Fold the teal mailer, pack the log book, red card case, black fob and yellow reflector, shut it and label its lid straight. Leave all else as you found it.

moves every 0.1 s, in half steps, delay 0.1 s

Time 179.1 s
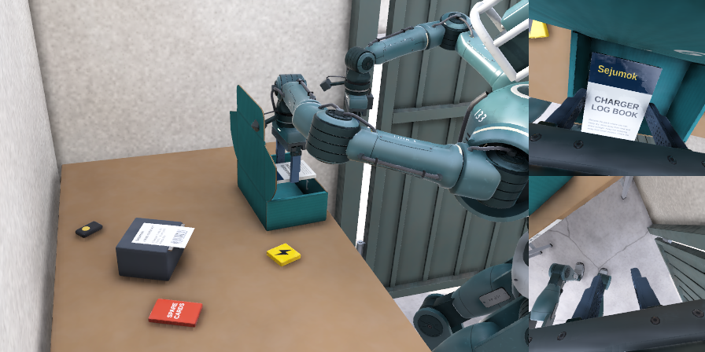C528 R564664615500600500503500600042e632596644 L515665562500600500468500595084e532608489

hold
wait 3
L498500499
L497500497
hold
hold
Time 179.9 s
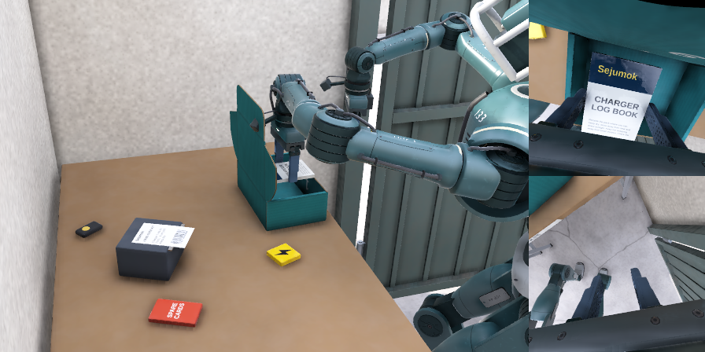C528 R564664615500600500503500600042e632596644 L514665561499600500468500595084e532608489

hold
L500518497
L499542494501500498500e497512495
L499572494
L498590496
L500588497
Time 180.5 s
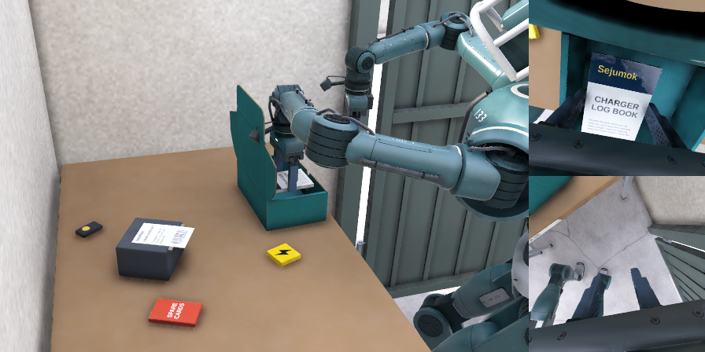C528 R564664615500600500503500600042e632596644 L514674561500600501468500595084e531611488

L500570500
L500544500
L500526500500500500510
hold
hold
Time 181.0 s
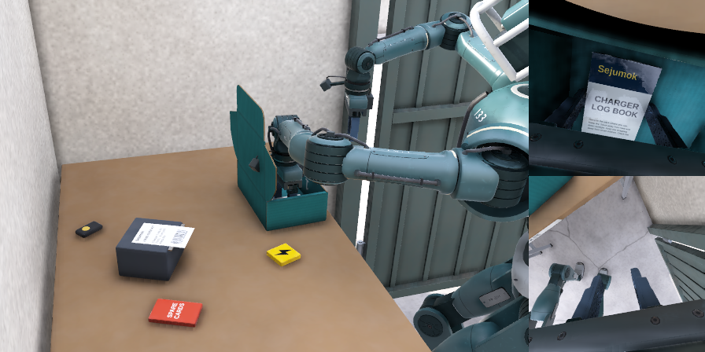C528 R564664615500600500503500600042e632596644 L514691560500600500468500595094e530620489

hold
hold
hold
L502498501
hold
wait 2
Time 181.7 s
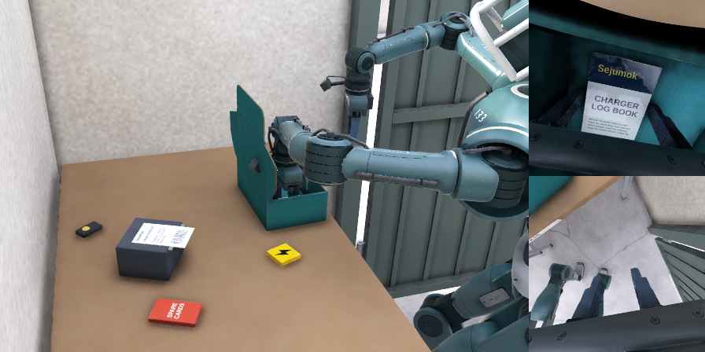C528 R564664615500600500503500600042e632596644 L515690560500600500468500595094e530620489

L500482500
L500462500
L503432500e502462494
L504410498e504450495
L510406485500502500500e504452480
